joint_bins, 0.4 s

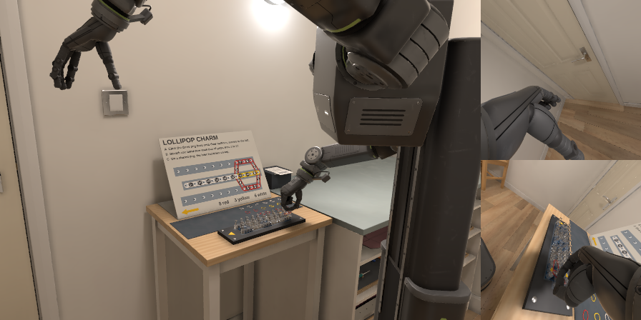R joints -56 10 37 113 75 -51 -69, 145 -388 38, 0 1 -100, 94 34 0, 0, tips 15 36 91, 16 44 92, 6 37 57, -8 35 51, -18 34 46. L joints 123 28 -112 98 83 -67 72, 569 71 461, 0 0 -100, -100 0 0, 81, tips 13 10 103, 18 -89 104, 3 -89 105, -11 -90 102, -24 -88 86. Torso joints 860. Base. Camera 238 682 466, 7 -97 -23, -100 -8 1

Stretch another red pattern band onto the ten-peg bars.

129 127 125 132 122 129 134 13 127 116 129 126 139 129 128 128 130 128 128 130 128 127 131 128 128 128 128 128 128 128 255 128 128 128 128 128 128 128 128 128 128 128 128 128 128 128 128 128 128 128
